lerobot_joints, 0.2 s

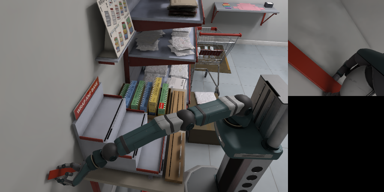R joints -25 79 24 6 -121, 903 359 1076, 99 -10 2, 10 81 -58, 17, tips 15 25 124, 15 69 125, 7 45 63. Torso joints 689. Base. Camera 521 791 1845, 4 -78 -62, -100 -4 -1
{"j1.pos": -25.3, "j2.pos": 79.3, "j3.pos": 24.4, "j4.pos": 5.9, "j5.pos": -120.6, "grip.pos": 17, "thumb_x.pos": 15.1, "thumb_y.pos": 25.1, "thumb_z.pos": 124.2, "index_x.pos": 14.9, "index_y.pos": 68.6, "index_z.pos": 124.9, "middle_x.pos": 6.7, "middle_y.pos": 44.7, "middle_z.pos": 62.7, "t1.pos": 688.9, "forward.pos": 0.0, "left.pos": 0.0, "turn_left.pos": 0.0}

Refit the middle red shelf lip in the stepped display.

{"j1.pos": -25.2, "j2.pos": 79.2, "j3.pos": 25.3, "j4.pos": 6.1, "j5.pos": -122.4, "grip.pos": 2, "thumb_x.pos": 16.2, "thumb_y.pos": 40.2, "thumb_z.pos": 120.3, "index_x.pos": 17.4, "index_y.pos": 55.4, "index_z.pos": 121.5, "middle_x.pos": 6.7, "middle_y.pos": 44.7, "middle_z.pos": 62.7, "t1.pos": 688.9, "forward.pos": 0.1, "left.pos": 0.0, "turn_left.pos": 0.0}
